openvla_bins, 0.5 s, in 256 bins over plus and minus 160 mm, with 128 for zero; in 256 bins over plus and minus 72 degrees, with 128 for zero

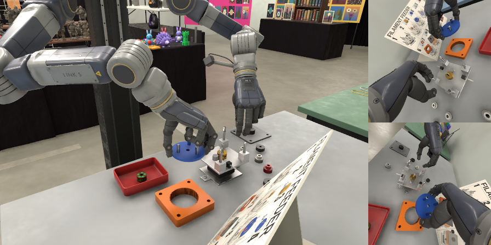R 8 62 603, -1 90 43, 96 -11 24, 68, tips 15 5 124, 24 90 126, 6 88 126, -10 43 55, -22 42 51. L 158 14 739, 0 90 44, -2 -44 90, 29, tips 15 -25 124, 24 -69 125, 6 -70 125, -10 -40 65, -22 -39 59. Base. Camera 472, 0 -90 -44

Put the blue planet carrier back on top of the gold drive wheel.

184 99 188 128 111 119 143 128 128 128 128 128 128 128 128 128 128 128 128 128 128 128 176 142 160 128 160 144 86 128 128 128 128 128 128 128 128 128 128 128 128 128 128 128 128 128 128
